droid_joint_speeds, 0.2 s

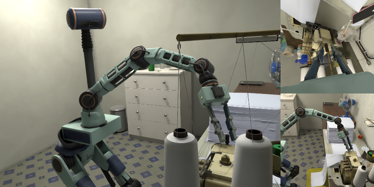R joints -26 50 -48 65 7 47 47, 756 -120 973, 41 -50 -77, 77 63 0, 30. Torso joints 246. Camera 869 -877 1301, -50 84 -22, 86 50 -6

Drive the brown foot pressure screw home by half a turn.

[0.13, -0.41, 0.35, 0.54, -0.01, -0.64, -0.81, 0.78, 0.000]
